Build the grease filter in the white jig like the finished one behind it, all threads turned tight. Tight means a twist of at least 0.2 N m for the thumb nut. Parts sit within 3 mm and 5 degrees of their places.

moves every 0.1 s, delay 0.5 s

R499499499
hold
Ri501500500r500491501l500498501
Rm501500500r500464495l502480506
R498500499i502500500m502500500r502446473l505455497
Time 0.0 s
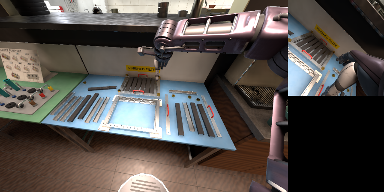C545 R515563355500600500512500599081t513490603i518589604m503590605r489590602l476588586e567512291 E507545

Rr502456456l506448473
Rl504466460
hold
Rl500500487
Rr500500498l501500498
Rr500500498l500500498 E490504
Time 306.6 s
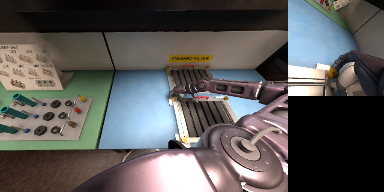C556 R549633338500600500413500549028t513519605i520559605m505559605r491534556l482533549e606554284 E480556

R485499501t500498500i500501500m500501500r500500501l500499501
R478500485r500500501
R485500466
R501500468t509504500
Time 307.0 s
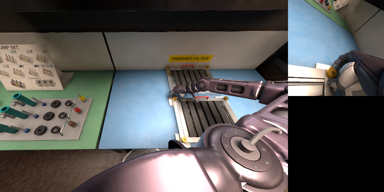C556 R550632339500600500413500549026t513520605i520558605m505558605r491534556l482533549e606554285 E480556

R520499492t508507500
R526500520t502503500
R517501539t500501500
R500502533t499500500m498490498
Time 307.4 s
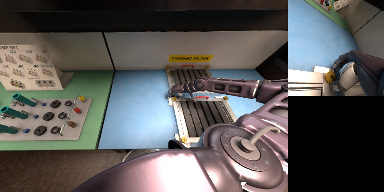C556 R546632337500600500412500548032t504514604i520558605m505558605r492533556l482532550e605554286 E480556

R479501508i498493499
R471499478m500499500
R481498460i500499500
R500498466t507504500
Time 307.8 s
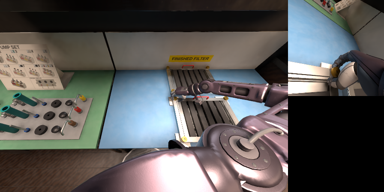C556 R553632337500600500412500548031t514521604i521564606m506565606r492533556l482532550e608553282 E480556

R520498492t507508500
R526500521t502502500
R517501539
R500502533t499499500m498490498
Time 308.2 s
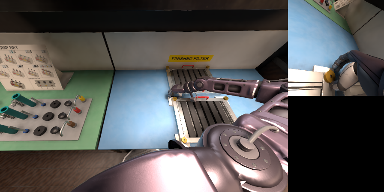C556 R546632337500600500412500548031t504514604i520558605m505558605r492533556l482532550e604554286 E480556

R480501507i498493499
R471499479i500498500m500499500
R481498460
R500499466t507504500i500501500
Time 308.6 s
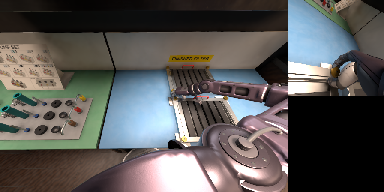C556 R553632337500600500412500548030t513521604i522563606m506565607r492533556l482532550e608553282 E480556

R521499493t508507500
R527500521t502503500
R517501540t500501500
R500502534i500499500m498489498
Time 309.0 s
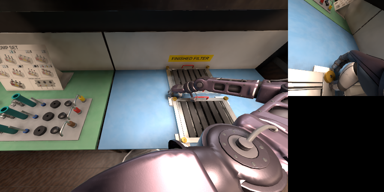C556 R546632337500600500412500548031t504514604i520557605m505558605r492533556l482532550e605554286 E480556

R480501508i498493499
R472499478m500499500
R481498460m500501500
R500499466t507503500
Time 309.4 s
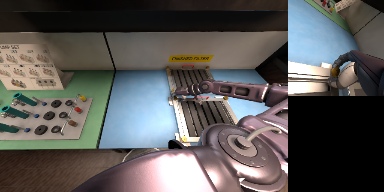C556 R553632337499600500412500548031t514521605i521563606m506566607r492533556l482532550e608553282 E480556

R520498492t507507500
R526500521t502502500i500501500
R517501540
R500502534m498489498
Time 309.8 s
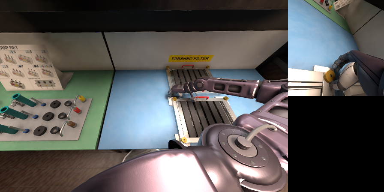C556 R547632337500600500412500548030t504515604i520558605m505557605r492533556l482532550e605554286 E480556

R480501508t499499500i498493500
R472499479i500498500m500499500
R481498461
R500499466t508503500
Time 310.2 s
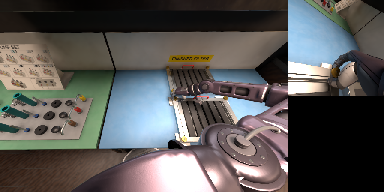C556 R553632337500600500412500548031t513521605i521563606m507566607r492533556l482532550e608553282 E480556

R520498490t512507500
R526500519t503503500
R517501539t500501500
R501501536m496490498
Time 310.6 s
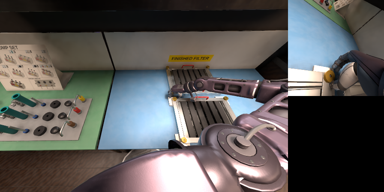C556 R547632338500600500412500548029t501516604i520558605m505557605r492533556l482532550e605554286 E480556

R482501513m498490497
R473500481m499498499
R481498461
R499498466m500502501
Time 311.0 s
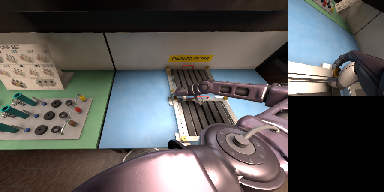C555 R552632336499600499412500547030t514521604i521558605m509568607r492533556l482532550e608553283 E480556

R520499492t507505500
R526500520t502501500
R516501536t500501500
R500501534t499500500m498489498
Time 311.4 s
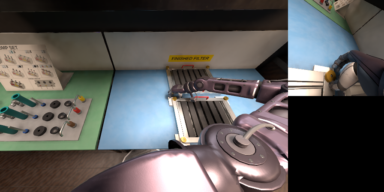C556 R546632337500600500412500548029t505516604i520558605m505557604r492533556l482532550e604554285 E480556

R485501517m499491498
R476500492m500498499
R478499473m500501500
R490499467
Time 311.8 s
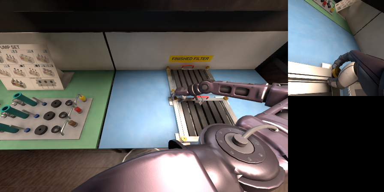C556 R552632336500600499412500547030t514521605i521559605m507568607r492533556l482532550e608553283 E480556

R506499472t510507500
R519499490t507507499
R525500511t502502500
R520501526t499500500
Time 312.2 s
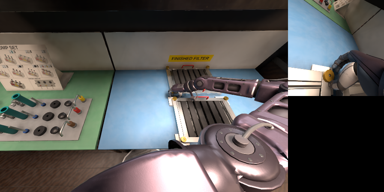C556 R547632339500600500412500548029t505516604i520558605m505557605r492533556l482532550e604555286 E480556

R509501534t498499500m498491498
R496501530t499499500m496484497
R484500521m498486497
R476501494m499497499
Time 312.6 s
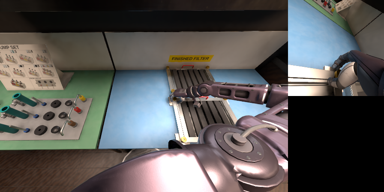C556 R550632332500600500412500548027t514522604i520558605m507564606r492533556l482532550e608552282 E480556

R478498473m500502501
R490498466
R506498472t509507500m500503501
R519499491t505506500
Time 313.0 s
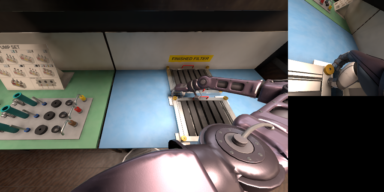C556 R551632342500600500412500548025t513521604i521560605m505557605r492533556l482532550e605554286 E480556

R525501511t501502500
R517501520t499500500m500496499e498504503
R499501516t499499500m498490498e496506508
R491501510m497485497e497505509
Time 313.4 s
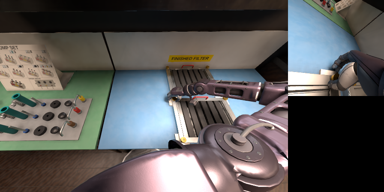C556 R546632333500600500412500548027t511518605i520558605m505557605r492533556l482532550e606554285 E480556

R493500506m498486496e498502506
Ri499500500m499491497e499500502
Rm499493498
R499499499
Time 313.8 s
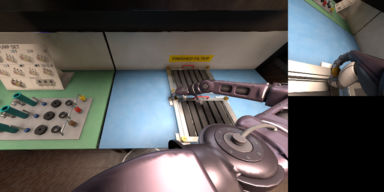C556 R553631336499600499412500547030t513521605i521558605m507569607r492533556l482532550e608552282 E480556

Rt500505500i500495500m500498499
R499500501500501500500m501500500
R499499502t500505500i500495500m501501500
R499499502501501500500t500505498i500498499m500498499
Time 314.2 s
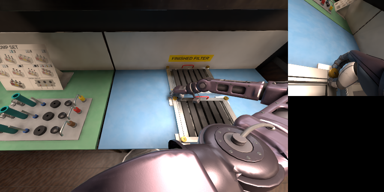C556 R550632337500600500412500548025t513521605i520558605m505557605r492533556l482532550e606553284 E480556

Rt501516495i499493498m500492498r500500498l500501498
Rt502524491i498489496m500489496l501500498
R498499501500501500500t502526490i498488496m500489496r500500497l501500498
R498499501500508499500t502528488i498487495m499488495l501500498
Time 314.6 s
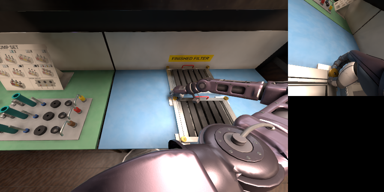C556 R550632337500600500413500549021t513523605i520555606m505557605r492533556l482532550e606553284 E480556

R499499501500516499500t502529487i498486495m499487495r500500498
R499499500500523500500r500500498l500500498
R499499501500527500500r500500498l500500498
R499500501500530500500
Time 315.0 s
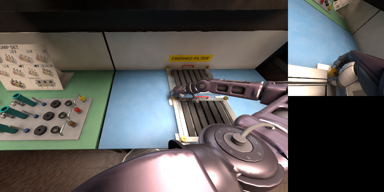C556 R550632338500600500413500549018t514524604i520554605m506556605r492533554l482533549e606554284 E480556

R500500502500535500500t508528487i497489496m499485493r500500498l500501498
R500499502501539500500
R500499503501539500500t513528488m499483493r500501498l500501498
R501499503501535500500t516527488
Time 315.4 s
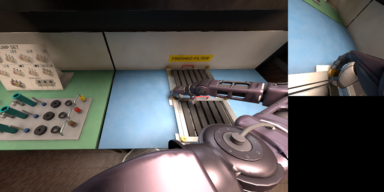C556 R550632337500600500427501568017t510525604i521553605m506557605r492533552l482533546e607553283 E480556

R502498503501526499500t518528487l500501499
R502498502501518499500
Rt520528487m498483492r500501499
R503499502500505499500t521528487m498482492
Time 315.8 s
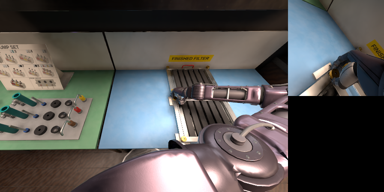C556 R549632337500600499466500594015t503527603i521551604m506558605r492533549l482534544e607554284 E480556

Rt522529486i497491496
hold
hold
R503498502500493499500t514517495i498494498m500490496
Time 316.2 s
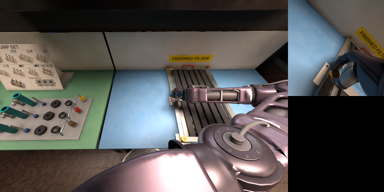C556 R549632337499600500497500600015t503527603i521550604m506558605r492534548l482535543e605556288 E480556

R503499502500483499500t501502500i499499500m500499500
R503499502500473500500t499498500i500502500m500502500
R502499501500466500500t498497499i500504500m500504500
R502499501500466500500t498497499i500504500m500505500
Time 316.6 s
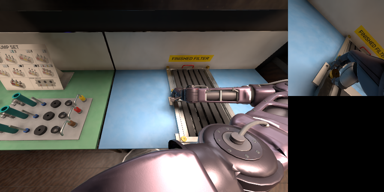C556 R549632337500600500498500600015t504527603i522550604m505558605r492535548l482535543e604556288 E480556

R501499501500467500500
R500500501500469500500m500499500
R499499501501471500500t500499500m500496500
R499499500501472500500
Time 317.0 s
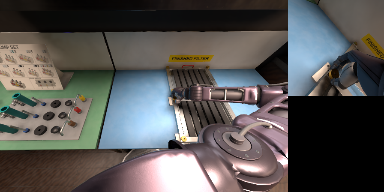C556 R549632338500600499470501595019t505524604i522552605m505559605r492535548l482535543e606555285 E480556

R499499500501477501500
R498500500500484501500
R498499500500492500500
hold
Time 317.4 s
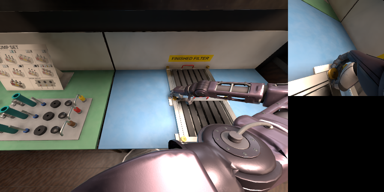C556 R550632338501600499431501572025t503521603i522556605m505562605r492535548l482535543e607553283 E480556

Rt504498501i499501500r500499502l500500501
R499500499t507498501i498502500r500499505l500498504
Rt507499501l500499504
Rt505500501i499502501l500499502
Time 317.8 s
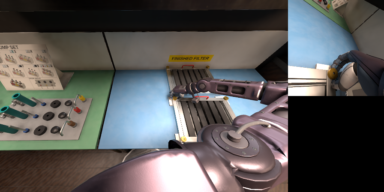C556 R550632338500600500414500550024t503521603i522556605m505559605r492535548l482535543e606553284 E480556

Rt504505501i499497501m500495500r500500504l501499504
R498500499
Rt501505500i500494500m500495500
Rt501502500i500498500m500499500
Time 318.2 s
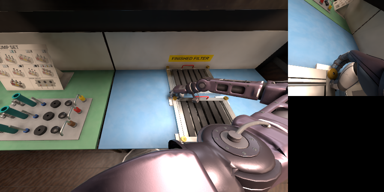C556 R550632338500600500413500549026t508519604i521557605m505559605r492534551l482534545e606553284 E480556

Rt502513497i499494498m500495498r500500499l500501499
Rt503524491i498489496m500490495r500500497l500500498
R499500499500503500500t505533486i498484494m500486493
R499500499500510500500t505531486l501500498
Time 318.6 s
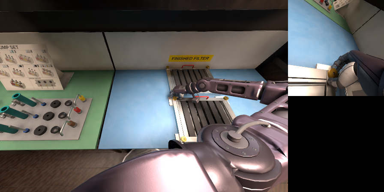C556 R550632338500600500413500549022t512521605i520556606m505555605r492534555l482532550e606553284 E480556

R499500499499518500500i498484494m499486494r500500498l501500498
R498500498499524500500r500500498
R498500499500527500500t508530487m499485493r500500498l500500498
R499500499500531500500
R499500500500535499500t513530487m500484493r500500498l500500498
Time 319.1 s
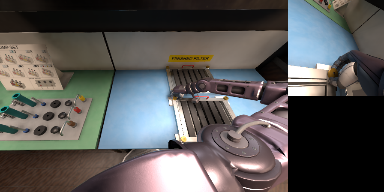C556 R550632338500600500415500552018t511524604i520554605m505554605r492534553l482532548e606553284 E480556

R500499500500535499500t516529487m499482492r500500498
R500499501501533500500t519529487r500500498l500501498
R501499500501526500500t522529487m498481491r499501498
R500498500501518500500
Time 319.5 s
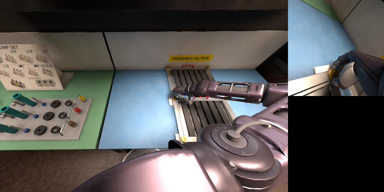C556 R549632338500600499436501577016t505525603i521552605m505555605r492534551l483533546e607553283 E480556

R501499501500510499500
R501499501t519530486i495487495r500501499l500501500
R501499501500502500500
Rt520530486r500501499
